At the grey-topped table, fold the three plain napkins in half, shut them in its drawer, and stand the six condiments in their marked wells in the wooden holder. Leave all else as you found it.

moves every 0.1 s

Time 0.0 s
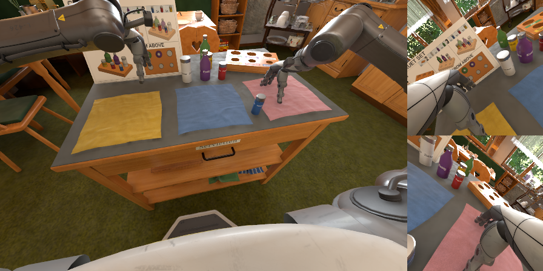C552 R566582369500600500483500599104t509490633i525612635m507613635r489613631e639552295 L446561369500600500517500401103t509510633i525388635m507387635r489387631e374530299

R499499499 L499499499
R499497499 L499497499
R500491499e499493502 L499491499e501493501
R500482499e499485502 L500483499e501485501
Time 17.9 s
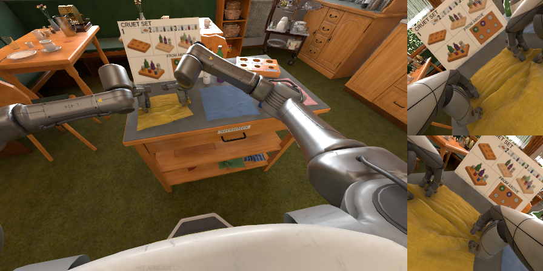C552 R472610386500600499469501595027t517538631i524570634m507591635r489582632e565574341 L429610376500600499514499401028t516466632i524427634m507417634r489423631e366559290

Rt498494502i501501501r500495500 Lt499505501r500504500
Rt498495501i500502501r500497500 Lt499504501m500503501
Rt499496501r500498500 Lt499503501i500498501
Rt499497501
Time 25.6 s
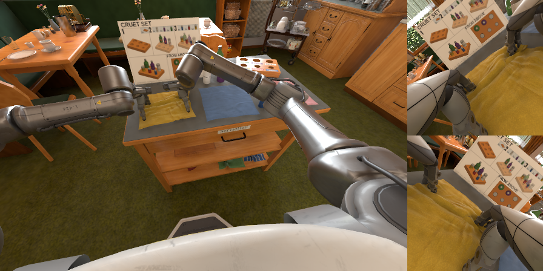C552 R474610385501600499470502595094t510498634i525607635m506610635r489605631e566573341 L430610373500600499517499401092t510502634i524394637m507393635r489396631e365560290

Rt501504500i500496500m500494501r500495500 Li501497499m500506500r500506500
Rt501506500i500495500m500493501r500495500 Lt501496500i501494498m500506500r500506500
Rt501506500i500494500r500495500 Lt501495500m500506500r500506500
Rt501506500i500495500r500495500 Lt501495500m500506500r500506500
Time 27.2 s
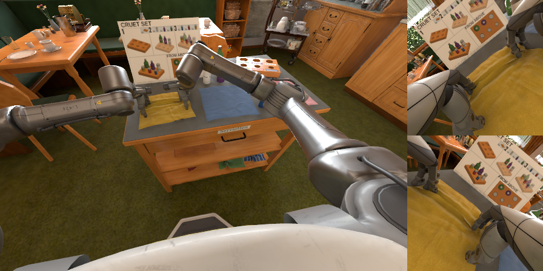C552 R474610385501600499470501595056t513519634i525582635m506601635r489580631e566573341 L430610373500600499517499401067t513482634i525392636m507405635r489423631e365560290

Rt501503500i500495500m500495500r500495500 Lm500505500r500505500
Rt501503500i500495500m500495500r500495500 Lt500498500r500505500
Rt501504500i500495500m500495500r499495500 Lt500498500m500505500r500505500
Ri500494500m500495501r499495500 Lt500498500r500505500
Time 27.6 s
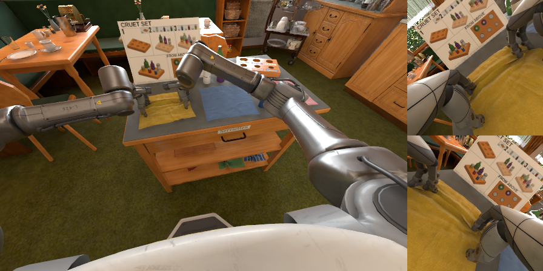C552 R474610385500600499470502595049t514523634i525580636m506596635r489574631e566573341 L430610373500600499517499401064t514480634i525393636m507406635r489429631e365560290

Rt501504500i500499500m500495501r500495500 Lt500498500m499505500r500505500
Rt501504500m500495500r500495500 Lt500498500r500505500
Rt501504500r500495500 Lt500498500r500505500
Rt501504500r500495500 Lt500498500m500505500r500505500
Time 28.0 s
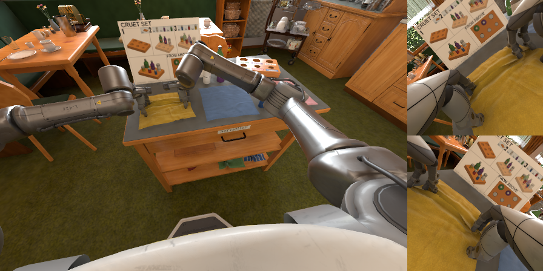C552 R474610385501600499470502595042t515528634i525579636m506593635r488568631e566573341 L430610373500600499517499401061t514478634i525392636m506407635r489436631e365560290

Rt501504500m500495500r500495500 Lt500498500r500505500
Rt501504500m500495500r500495500 Lt500498500m500505500r500505500
Rt501504500m500495500r500495500 Lt500498500m500505500r500505500
Rt501504500m500495500r500495500 Lt500498500r500505500
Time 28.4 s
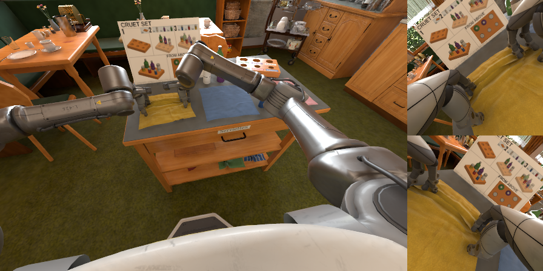C552 R474610385501600499470502595036t516533634i525579636m506591635r489561631e566573341 L430610373500600499517499401058t514475634i525393636m507409635r489441632e365560290

Rt501504500m500495500r500495500 Lt500498500m500505500r500506500
Rt501504500m500495500r500495500 Lt500498500m500505500r500506500
Rt501504500m500495500r500495500 Lt500498500m500505500r500505500
Rm500495500r500495500 Lt500498500
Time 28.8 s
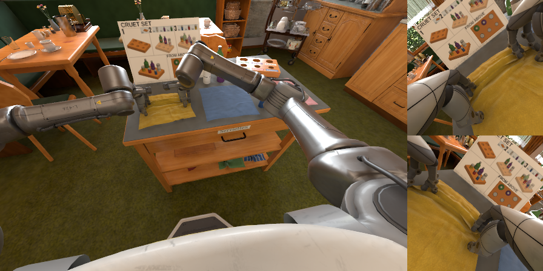C552 R474610385501600499470502595030t516538634i525579636m506589636r488555632e566573341 L430610373500600499517499401055t515473634i525393636m507411636r489448632e365560290

Rt501503500m500499500r500496500 Lt500497500m500501500
Rt501503500
Rt501503500 Lt500497500
Rt501503500 Lt500497500m500501500
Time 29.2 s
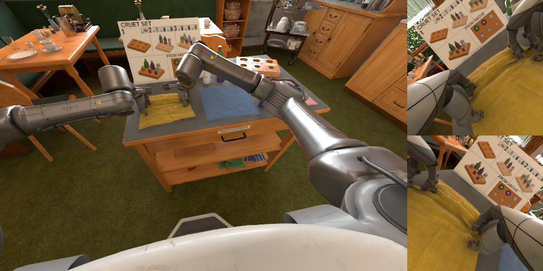C552 R474610385501600498470502595027t517541634i525579636m506589635r489552632e566573341 L430610373500600499517499401052t515470634i525393636m507410635r489449632e365560290

Rt501503500
Rt501503500 Lt500497500
Rt501503500 Lm500501500
Rt501503500 Lt500498500
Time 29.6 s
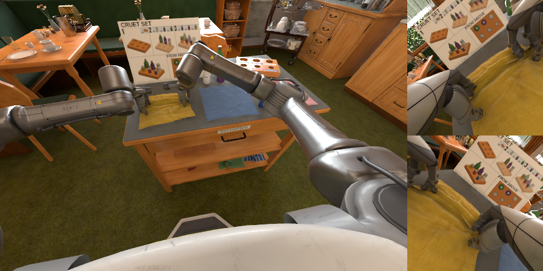C552 R474610385501600498470502595024t518544634i525579636m506589635r489552632e566573341 L430610373500600499517499401049t516467634i525393636m507410635r489449632e365560290

Rt501503500 Lt500498500
Rt501503500 Lm499500500
Rt501504500 Lt500498500
Rt501506498i500494499m500497500r500519501 Lt500498500
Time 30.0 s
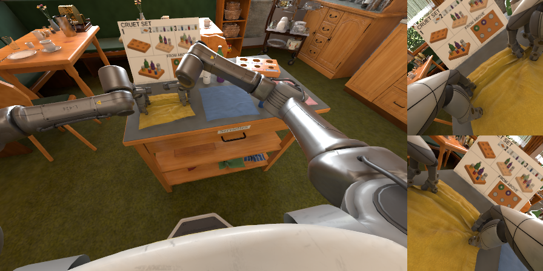C552 R474610385501600498470502595020t518548634i525579636m506589635r488553632e566573341 L430610373500600498517498401047t516465634i525393636m506410635r489449632e365560290

Rt502517492i499487497m500493499r500526500 Lt500498500
Rt503526486i499482495m500490498r500521499 Lt500498500
Rt502522488i499486496m500490498 Lt500498500
Rt501516491 Lt500498500
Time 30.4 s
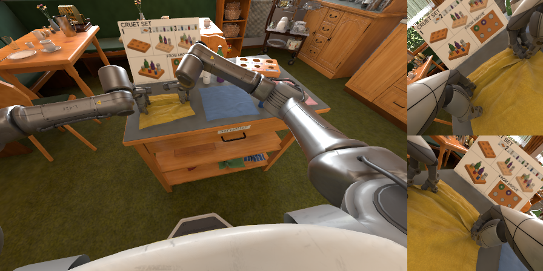C552 R474610385501600498470502595000t521561629i525572634m506582634r488576631e566573341 L430610372500600498517498401045t516462634i525392636m506410635r489449632e365560290

Rt501515492r500501500 Lt500498500
Rt501515492i498486496 Lt500498500
Rt501515492m500495499r500500501 Lt500498500
Rt501515491i498485496 Lt500498500
Rt501515491 Lt500498500
Rt501516491 Lt500498500
Rt501516491 Lt500498500
Rt501516491 Lt500498500
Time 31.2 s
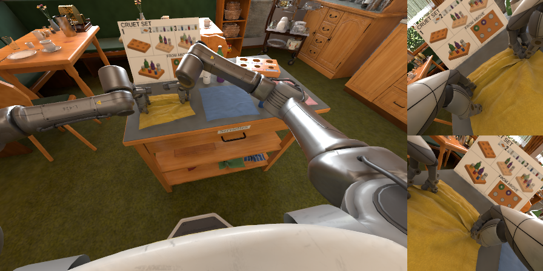C552 R474610385501600498470502595000t521562629i525572635m507581634r488575631e566573341 L430610373500600498517498401040t517457634i525392636m506410635r489449632e365560290

Rt501516491r501500500 Lt500498500
Rt501516491i498484495m500495499 Lt500498500
Rt501516491 Lt500498500
Rt501516491 Lt500498500
Rt501517491r499500500 Lt500498500
Rt501517491 Lt500497500
Rt501517491
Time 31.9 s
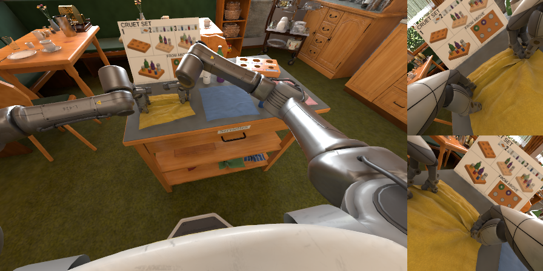C552 R474610385501600498470502595000t521563630i525573635m507580634r488573631e566573341 L430610373500600498517498401036t518454634i525392636m506410635r489449632e365560290

Rt501517491i498483495m499495499 Lt501496500
Rt501517491 Lt500496498i500499499m500502500r499474503
Rt501517491 Lt500502500i500496499m500500501r500458500
Rt501517491 Lt500500501i500498499m500504500r500496500
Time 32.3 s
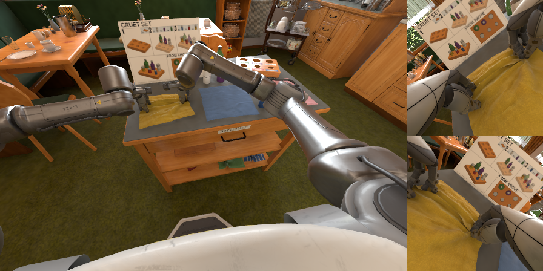C552 R474610385501600498469502595000t521564630i525573635m506580634r488573631e566573341 L430610373500600498517498401032t519450633i525393636m506410635r488425634e365560290

Rt501517490i498482494m500495499r501500500 Lt500500501i500499499m500505500r500513497
Rt501517490 Li500502499r500510498
Rt501517490 L501501499500500500500i500504500m500505500r500501498
Rt501517490 Li500504500m500505500r500502500
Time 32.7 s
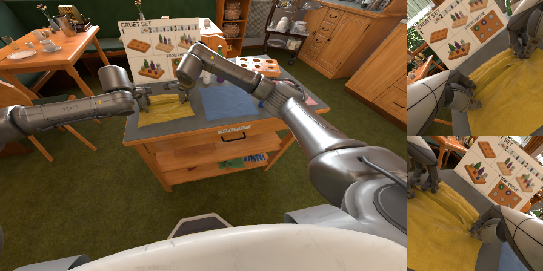C552 R474610385501600498470502595000t521564630i525573636m507579634r489572631e566573341 L430610373500600499517499401030t518450634i525394635m506412635r488433631e365560290

Rt501517490 Li500505500m500505500r500505500
R501501499501500500500t501517490 Li500504500m500505500r500506500
Rt501517490 Li500504500m500505500r500506500
Rt501517490 L500501498500500500500i500504500m500505500r500506500
